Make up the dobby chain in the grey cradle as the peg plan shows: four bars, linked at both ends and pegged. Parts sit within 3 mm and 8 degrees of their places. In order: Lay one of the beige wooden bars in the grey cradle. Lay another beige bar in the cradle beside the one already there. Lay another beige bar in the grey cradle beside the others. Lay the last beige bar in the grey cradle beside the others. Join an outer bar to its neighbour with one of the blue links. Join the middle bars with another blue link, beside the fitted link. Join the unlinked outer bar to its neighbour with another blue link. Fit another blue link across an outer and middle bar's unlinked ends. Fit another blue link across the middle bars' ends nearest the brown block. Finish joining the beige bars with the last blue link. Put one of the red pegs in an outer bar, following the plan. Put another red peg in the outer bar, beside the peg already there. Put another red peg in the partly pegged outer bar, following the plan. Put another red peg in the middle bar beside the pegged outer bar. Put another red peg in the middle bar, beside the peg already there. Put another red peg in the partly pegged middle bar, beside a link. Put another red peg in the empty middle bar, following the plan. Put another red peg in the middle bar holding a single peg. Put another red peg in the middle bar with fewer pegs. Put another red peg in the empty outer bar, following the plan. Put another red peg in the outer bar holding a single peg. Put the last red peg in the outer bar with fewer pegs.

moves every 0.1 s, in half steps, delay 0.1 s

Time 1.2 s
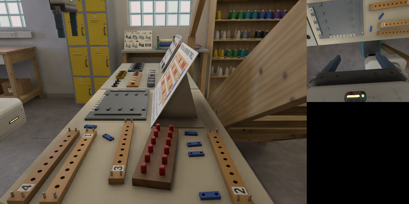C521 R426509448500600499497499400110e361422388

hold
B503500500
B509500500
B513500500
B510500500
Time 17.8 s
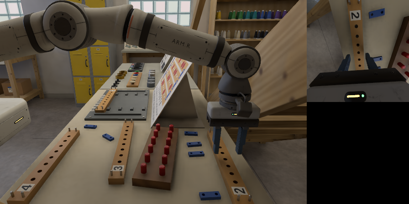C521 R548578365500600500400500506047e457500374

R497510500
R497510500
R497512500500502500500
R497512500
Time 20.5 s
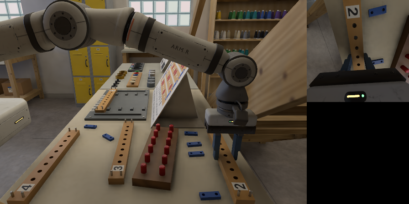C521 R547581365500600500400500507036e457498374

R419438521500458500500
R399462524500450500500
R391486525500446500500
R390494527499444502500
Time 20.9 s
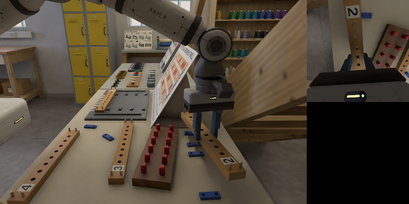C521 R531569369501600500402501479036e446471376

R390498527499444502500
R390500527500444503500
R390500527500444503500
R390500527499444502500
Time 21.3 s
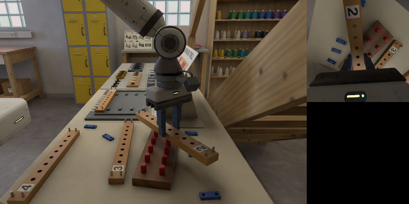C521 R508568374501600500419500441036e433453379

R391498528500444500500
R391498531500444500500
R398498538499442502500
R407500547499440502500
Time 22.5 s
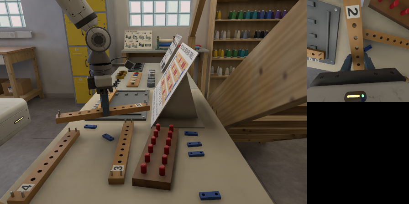C521 R461568413500600500536500407036e407435397

R500498613502444501500
R500498613502444501500
R499500614503444500500
R500498616501444498500
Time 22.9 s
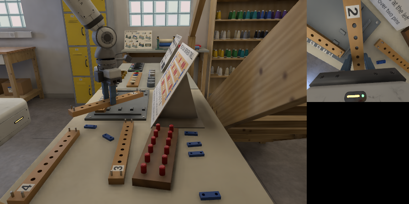C521 R460568436500600499571500429036e407438408

R502498614500444500500
R500500613500444500500
R498506612502444501500
R499514607503448500500
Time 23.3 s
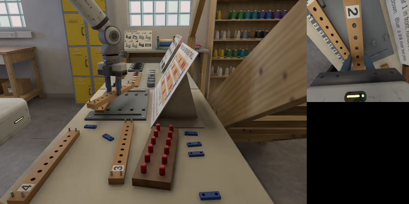C521 R460568460500600499593500464036e408443421

R499530587503458500500
R500542560500470500500
R500538530500484500500
R500526510
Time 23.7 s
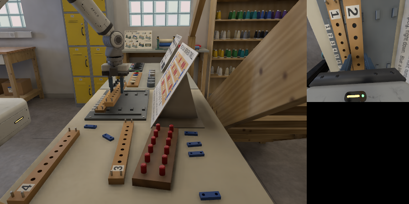C521 R460574479500600500600500496036e411451432

R500514500
R501506498
hold
R500500500
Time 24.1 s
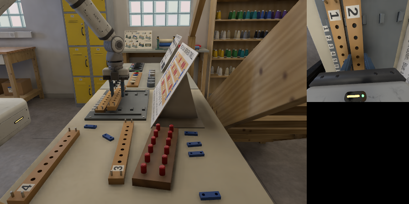C521 R460578480500600500600500498036e412454434

hold
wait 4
R500500500
R502504501
R502508501500502500500
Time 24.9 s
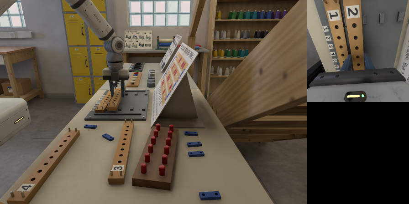C521 R460578480500600500600500498036e412454434

R500510500
R500510500
R500510500
R500510500
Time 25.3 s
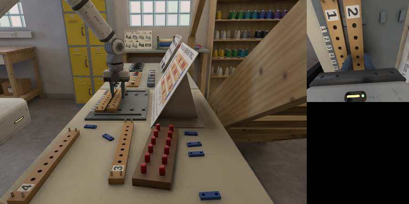C521 R460581480500600500600500497036e413455435

R500510500
R500508500
hold
hold
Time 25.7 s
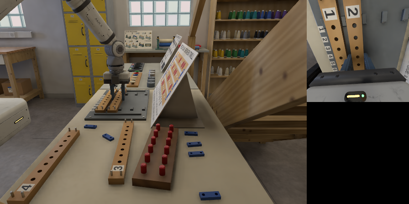C521 R460583480500600499600500497036e414456436

R500498500500500500500
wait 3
R500500500500500500515
R500500500500500500505
R500502500501500498500
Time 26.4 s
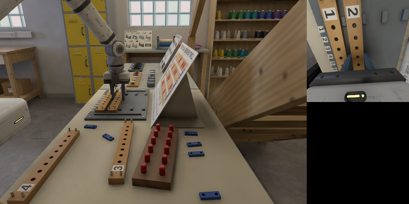C521 R460583480500600499600500497036e414456436

hold
hold
hold
R498476499
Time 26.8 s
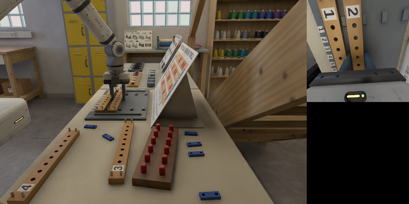C521 R460583480500600500600500497041e414456436

R500450493
R507440465
R513448430500500500506
R520466404
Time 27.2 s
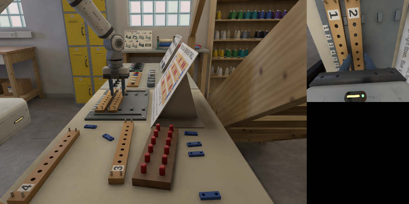C521 R461575477501600500600499497041e411451431

R521482396500498500500
R521494393
R520498390
R522500388
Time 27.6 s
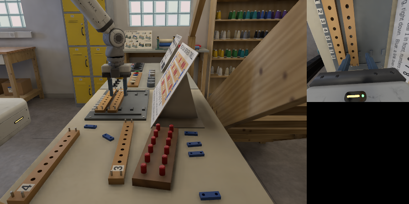C521 R465570456500600500600500498047e411444419

R522500391
R522500391497498500500
R520500390
R522500391500498500500
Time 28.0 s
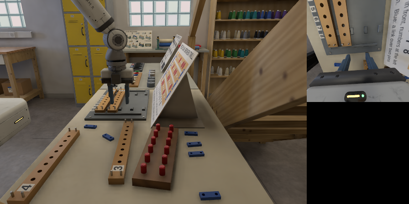C521 R470570433500600500600500498047e413441407

R522498391
R522498391
R522500391
R522504391498498499500
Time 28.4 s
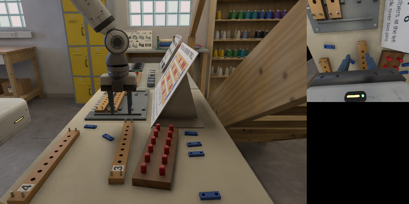C521 R474570410500600501600500499047e415440396

R520510394
R516522412
R514530435497500500500
R509530464
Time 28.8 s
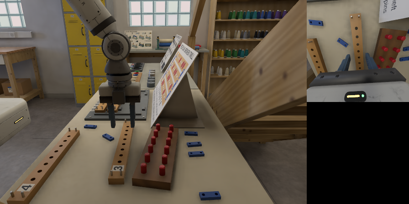C521 R478572389500600501600500500047e419441386

R502524487
R500514497
R499506502
R502502501
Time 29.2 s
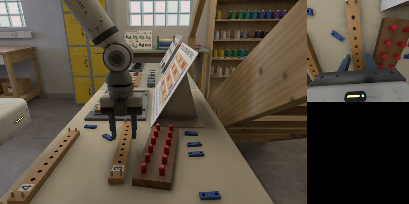C521 R479577384500600500600500500047e423444384

hold
R500500500
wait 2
R500502500
R499506502
R497510500
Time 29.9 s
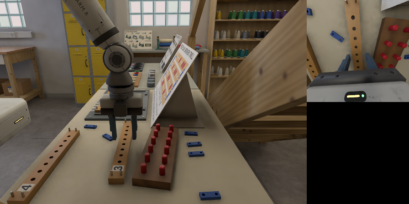C521 R479578384500600500600500500047e423444384

R497512500
R497512500
R496510502
R498510503
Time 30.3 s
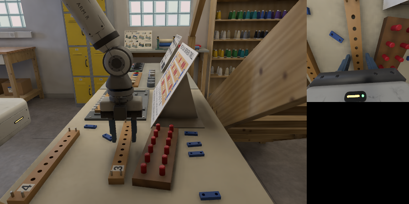C521 R479580384500600500600500500047e425445384

R499512502
R500512500
R498512499
R498510499
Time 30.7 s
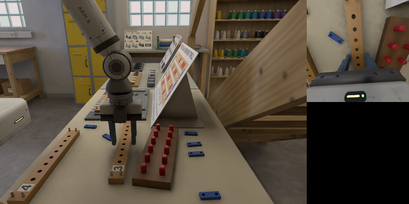C521 R479583385500600500600500500047e426447384

R500510500
R500510500
hold
R500502500
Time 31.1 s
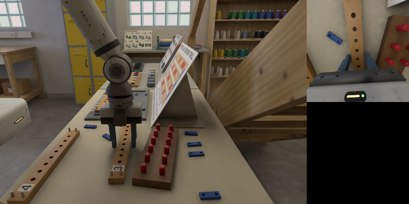C521 R479585385500600500600500500047e427448384

R500500500500500500460
R500500500500500500460
R500500500500500500460
R500500500500500500463
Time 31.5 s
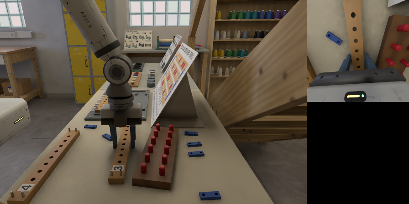C521 R479585385500600500600500500037e428448384

hold
hold
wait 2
R499474502500502500500
R498448503500504500500
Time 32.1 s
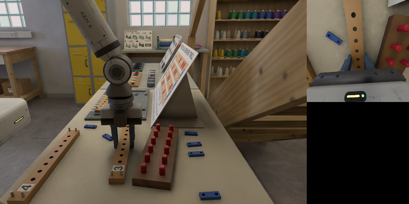C521 R479585385500600500600500500036e428448384

R491426518500518500500
R484422538500534500500
R479442554500548500500
R477470560502556501500
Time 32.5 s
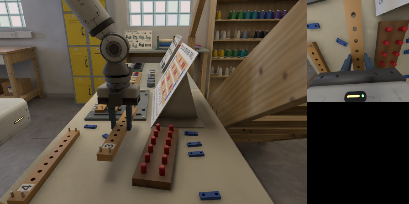C521 R476570390500600499598500482036e418441386

R477490563502560501500
R476496565502560501500
R473498565502560501500
R475498564502560501500
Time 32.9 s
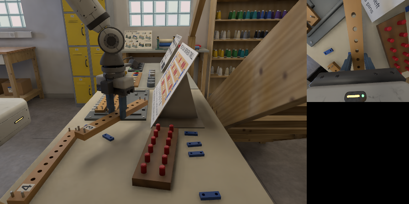C521 R471568403500600500582500442036e413438392

R475500564500560500500
R475500564500560500500
R475498564503560500500
R476498565503560500500
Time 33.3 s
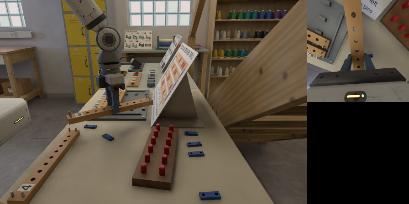C521 R466568417500600499549499413036e410437398

R476498565502560501500
R476500565500560500500
R480500563500562500500
R485498564502560501500
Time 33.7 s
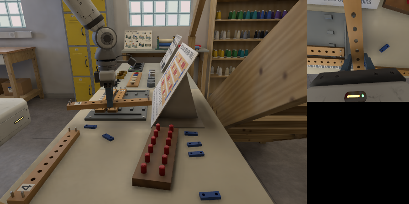C521 R461568430500600499507499400036e408437405

R490498563502560501500
R495498564502560501500
R502498564502560501500
R507500563500560500500
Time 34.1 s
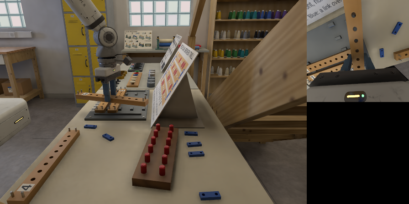C521 R460568444500600500463500407036e407438411

R513500562500560500500
R517498563501560498500
R521498561503560500500
R526498562502560501500
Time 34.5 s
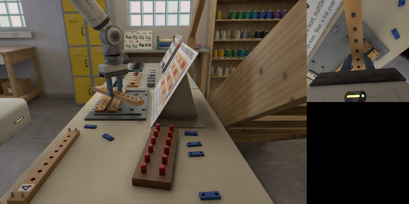C521 R463568457500600500427500432036e409442418

R527498563500560500500
R529500562500560500500
R527506560501560498500
R527512560501558498500
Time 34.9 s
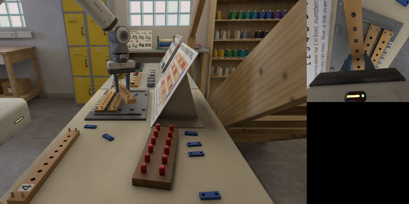C521 R469568470500600499405499470036e413448425

R521528551500548500500
R517542538502536501500
R510538517503520500500
R504526505
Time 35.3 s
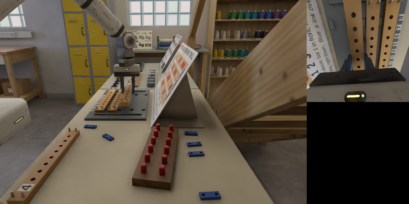C521 R473575480500600500400500502036e417457432

R498512499
R498506499
R500502500
hold
